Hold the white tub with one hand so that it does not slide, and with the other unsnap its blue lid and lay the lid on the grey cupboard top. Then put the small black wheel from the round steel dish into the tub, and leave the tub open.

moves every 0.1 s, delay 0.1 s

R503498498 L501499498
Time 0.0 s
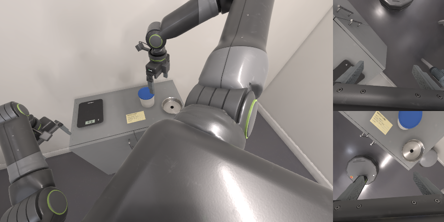C555 R493618368500600500549500587110e556526359 L386644306500600500451500413110e428604247

R502498500
R501496506502499501500
R498494516504498503500e512518502
R497493528506498505500e514524503
R498492539508498505500e513526503
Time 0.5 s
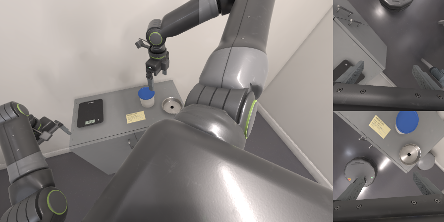C555 R491616376496600505547497588110e559530359 L386644306500600500451500413110e428603247

R498491546510498505500e512534503
R499492551510498505500
R501494553510498504500
R504499552508499502500
R504507547506500500500
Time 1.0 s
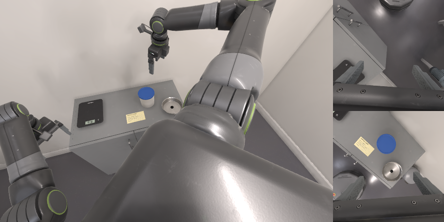C555 R490614405488597521544486589110e563551361 L386644306500600500451500413110e427603247

R503516540503500499500
R499523530500499498500
R493528519497498496500
R488530509494497495500
R483531500492496495500
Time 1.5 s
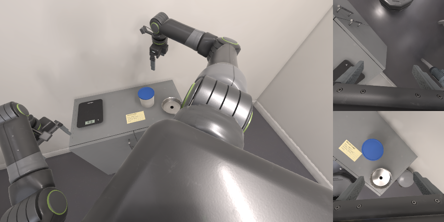C555 R488627420493598517541488590110e548581363 L386644306500600500451500413110e427604246

R480528493491495495500
R480524488492494495500
R482518487493494496500
R486512488495496497500
R492506491497497499500
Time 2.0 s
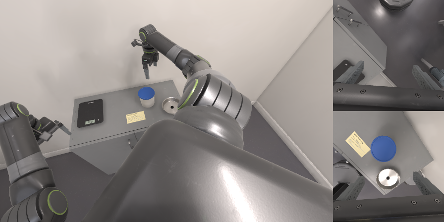C555 R478640416500600501531499595110e530594362 L387644306500600500451500413110e428604246

R497502495
hold
R501499499500500500500
hold
hold
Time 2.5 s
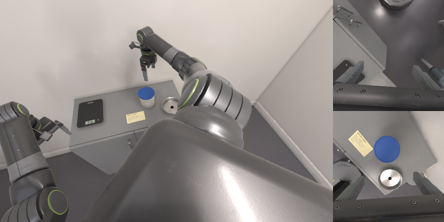C555 R477641415500600500530500596110e528595362 L387644306500600500451500413110e428604246

R500500498 L500501498
R501505498e494508500 L501506498e497504501
R501512498e495515500 L501513498e497512501
R501519498e495521500 L501519498e497517501
R501523498e494523499 L501523498e497518501
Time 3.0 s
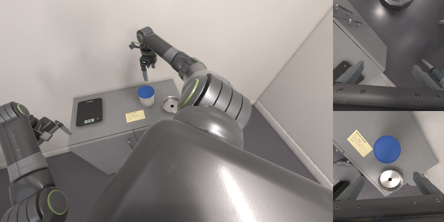C555 R477641415500600500530500595110e528595362 L387645306500600500451500413110e428604247

R501526498e494524499 L501526498e498519500
R501522498e494522500 L501523498e498518501
R501519498e494521500 L501519498e497517501
R501518498e494520500 L501518498e497517501
R501518498e494521500 L501519498e497516501
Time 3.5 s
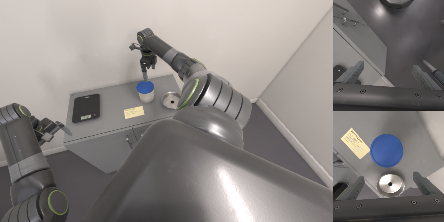C555 R477643415500600500530500595110e528596362 L387646306500600500451500413110e428604246

R501518498e494520500 L501519498e497516501
R500518499e494520500 L501519498e497516501
R500517499e494520500 L500518498e497516501
R501517498e495520500 L500518498e497516502
R501518498e495521500 L501518498e497516501
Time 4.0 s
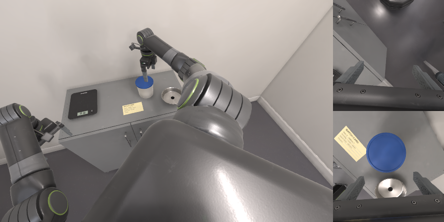C555 R477642415500600500530500595110e528596362 L386646306500600500451500413110e428604246

R501519498e495521500 L501519498e498517501
R501516498e495520501 L501517499e497516502
R501511498e495517502 L501511499e497514502
L501504498
hold
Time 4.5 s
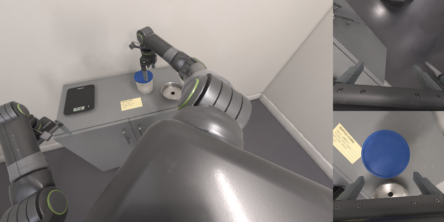C555 R477640415500600500530500595110e528595362 L387644306500600500451500413110e428603247

R501499498
hold
hold
R499508498500500500494
R497516497
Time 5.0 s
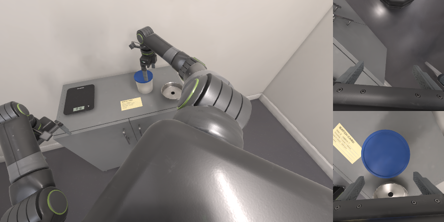C555 R477642415500600500530500596110e527596362 L387644306500600500451500413110e428603247

R498518497
R498514498500500500503
R497508499
R495502500
R495499500
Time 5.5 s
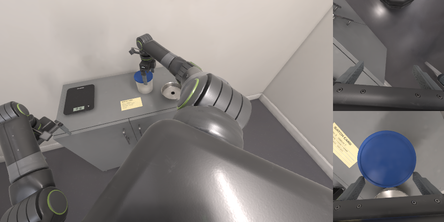C555 R475649415500600499530501596109e524599360 L387644306500600500451500413110e428603247

R496499500
R497499500
R498498499
R499499499
hold
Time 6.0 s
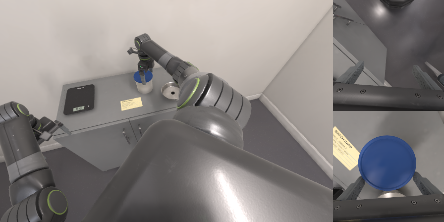C555 R473649416500600500530500595109e522599361 L387644306500600500451500413110e428604247

R500499498
hold
R500498498
R500498499501500500489
hold
R501499498
hold
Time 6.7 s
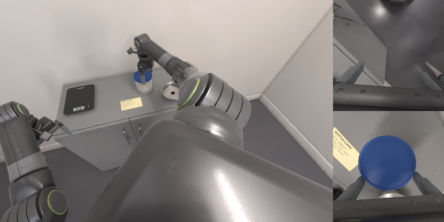C555 R473649416500600500530500596107e521599360 L387644306500600500451500413110e428604247

hold
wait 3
R501498497
hold
hold
R501498498
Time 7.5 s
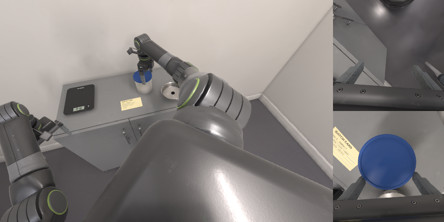C555 R473649415500600500530500596106e522599360 L387644306500600500451500413110e428603247

hold
R501499498500500500510
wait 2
R499498499
R498498499
R498499499
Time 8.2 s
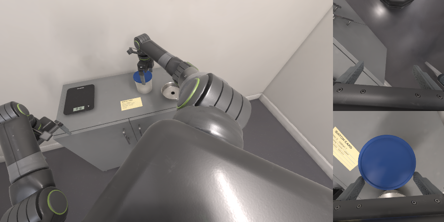C555 R472649416500600500530500596110e521599360 L387644306500600500451500413110e428604247

R499499499
R499498499
hold
hold
R500499498
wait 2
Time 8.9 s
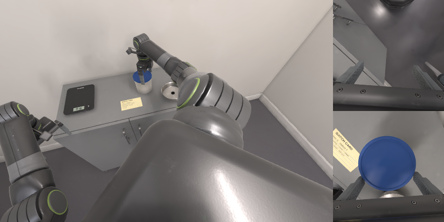C555 R471649416500600500530500596110e520599360 L387644306500600500451500413110e428604247

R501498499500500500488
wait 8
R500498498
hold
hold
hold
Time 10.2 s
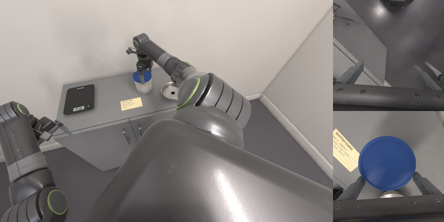C555 R471649416500600500530500596109e520599360 L387644306500600500451500413110e428604247

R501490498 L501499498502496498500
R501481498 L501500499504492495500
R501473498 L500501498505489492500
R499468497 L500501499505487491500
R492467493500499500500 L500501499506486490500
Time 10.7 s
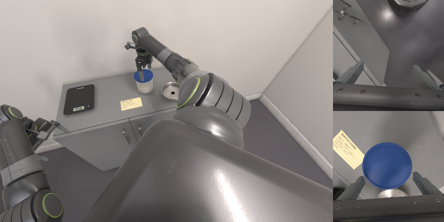C555 R471638416500600500530500596109e521595363 L386645306510599507466510406110e424604244

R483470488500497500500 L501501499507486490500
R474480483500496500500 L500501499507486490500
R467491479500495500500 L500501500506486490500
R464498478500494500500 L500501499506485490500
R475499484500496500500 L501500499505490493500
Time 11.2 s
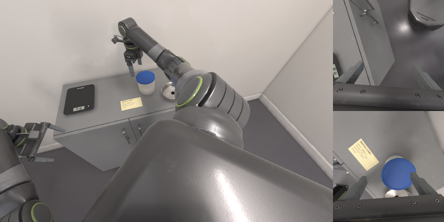C555 R456630407500600500522500598098e510596362 L386646307525594523497525403110e420607239

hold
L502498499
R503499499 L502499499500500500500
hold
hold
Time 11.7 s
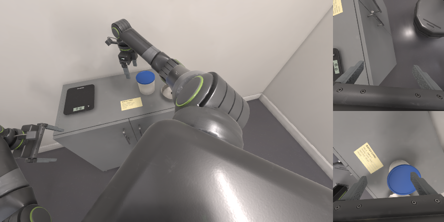C555 R454630406500600500521500598098e508596361 L386646307526593526500527404110e419607238

R510502500500501500511
R522506503500502500500 L501499498
R533511506500503500500
R539514507500504500500
R541515507500504500500
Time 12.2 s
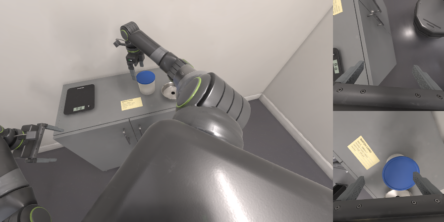C555 R467635409500600500525500597109e521597362 L387646307526593526500527404110e420607238

R538513507500504500500
R530510505500503500500
R520506503500502500500
R510502500
hold
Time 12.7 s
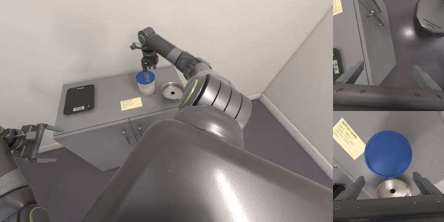C555 R480640412500600500529500596109e533595362 L386646307527593526500527404110e419607238

hold
R499508499
R498518500
R498519500
R497514499
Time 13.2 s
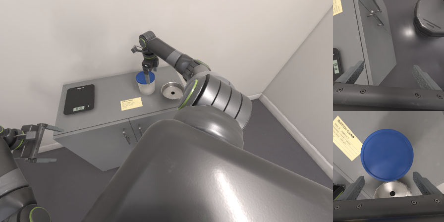C555 R479646412500600499529500596109e531598360 L386646307526593526500527404110e419607238

R497507499
R495502500
R495499500
R497499500
R498499500
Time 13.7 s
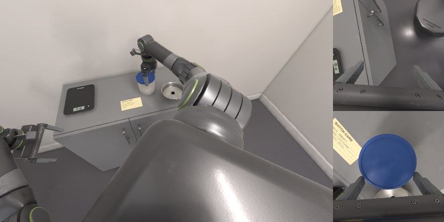C555 R477649413501600500529500596109e528599360 L386646307527593526500527404110e419607238

R498499499
R498498499
hold
R500499498
R500499498
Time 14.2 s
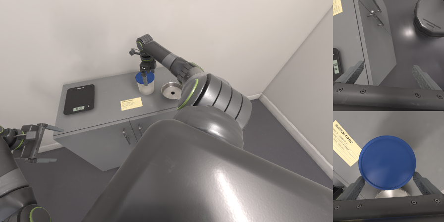C555 R476649413500600500529500596109e527599360 L386646307527593526500527404110e419607238

hold
R500498499501501500489
hold
R501499498500500500500
hold
hold
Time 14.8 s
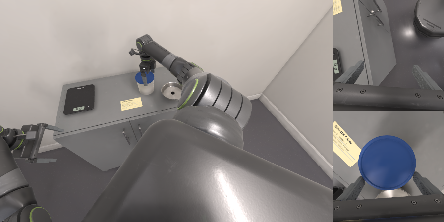C555 R476649413501600500530500595108e527600360 L386646307527593526500527404110e419607238

hold
hold
hold
R501489499 L500499499502496497500
R501478498 L500499499503492495500
R499467497 L500500499505489493500
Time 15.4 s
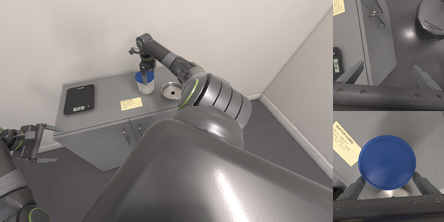C555 R476645413501600500530500595108e527598361 L386646307528591529507529404110e419608236

R495461496500499501500 L500500499506487491500
R483465492500497501500 L499500499506486490500
R470475486500496500500 L498500500506486490500
R460487482500494500500 L498501500506486490500
R456495480500493500500 L498500500507486490500
